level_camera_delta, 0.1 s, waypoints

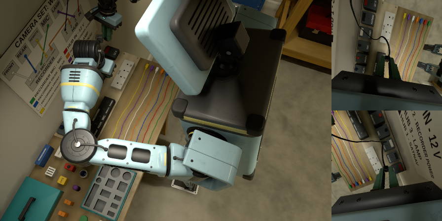R -226 886 746, -16 97 -18, -86 -4 52, 12. L -210 884 559, 9 97 21, 94 -2 -34, 12. Base. Camera 1113, 2 91 42, 100 -3 0

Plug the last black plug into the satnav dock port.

R473520498484502510488 L507520539518500494488
